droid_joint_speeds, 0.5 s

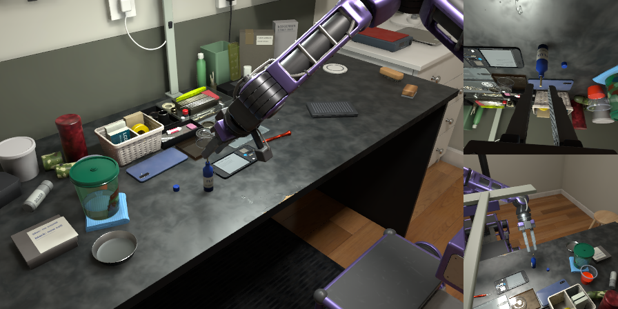R joints -164 -61 -115 109 -112 62 105, 581 231 121, 63 -2 -78, 4 100 0, 23. Torso joints 88. Camera -25 716 614, 62 -56 -54, -67 -74 0

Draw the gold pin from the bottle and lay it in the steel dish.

[0.00, -0.15, -0.01, -0.11, -0.10, 0.02, -0.06, 0.77, -0.001]
